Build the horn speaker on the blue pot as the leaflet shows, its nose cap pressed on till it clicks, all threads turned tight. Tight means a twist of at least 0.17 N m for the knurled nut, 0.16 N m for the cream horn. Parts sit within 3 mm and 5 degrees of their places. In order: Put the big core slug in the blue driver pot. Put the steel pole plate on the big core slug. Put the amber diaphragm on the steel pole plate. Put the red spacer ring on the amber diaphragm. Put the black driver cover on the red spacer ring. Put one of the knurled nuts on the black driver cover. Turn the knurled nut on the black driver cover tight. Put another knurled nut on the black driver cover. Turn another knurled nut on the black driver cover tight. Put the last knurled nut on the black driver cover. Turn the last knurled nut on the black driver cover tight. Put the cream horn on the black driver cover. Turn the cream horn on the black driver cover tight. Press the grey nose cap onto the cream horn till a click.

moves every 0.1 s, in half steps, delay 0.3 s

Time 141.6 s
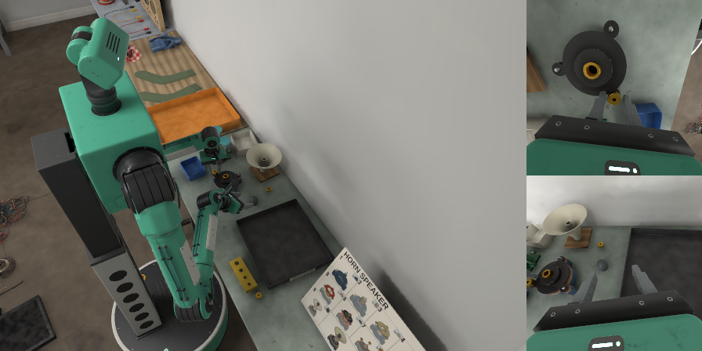C548 R488810498556564553569499427066e453781377 L449829553500600500412500453031e363790524

L498498498502392500500e533492436
L498498500502432500500e513496478
L498498502502472500500
hold
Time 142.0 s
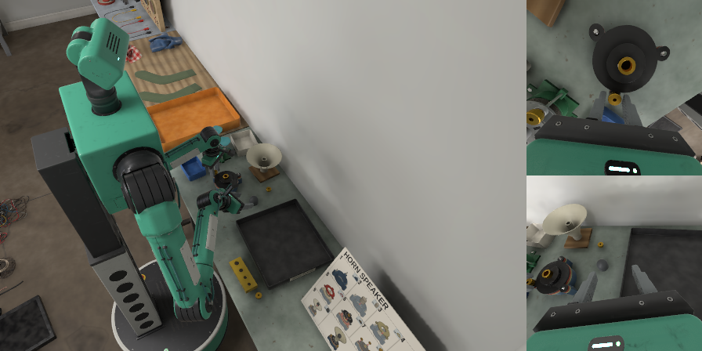C548 R488810498556564553569499427066e453781377 L449829552500600499480499402031e371789505

hold
hold
L500498500500502500469
hold
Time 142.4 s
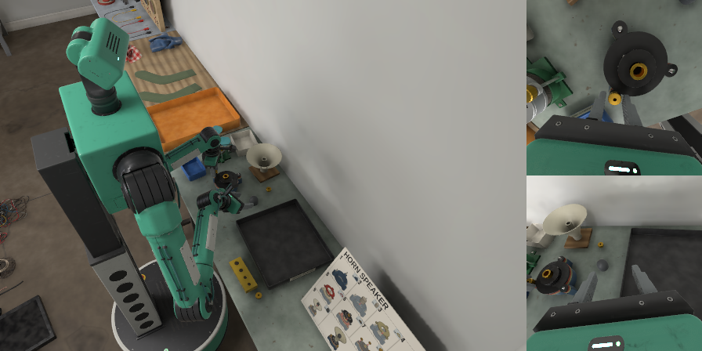C548 R488810498556564553569499428066e453781377 L449829553499600500486500401031e372789504

hold
L500500502500500498500
L500500502500524498500
L500500502500570498500e467510564
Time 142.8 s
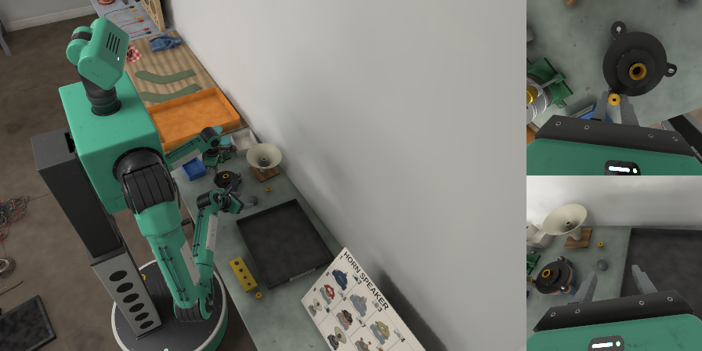C548 R488810498556564553569499427066e453781377 L449829553499600500485500401023e372789504

L500498502500604500500
L500498500500616500500e455504611
L500498500500618500500
L500498500500618500500
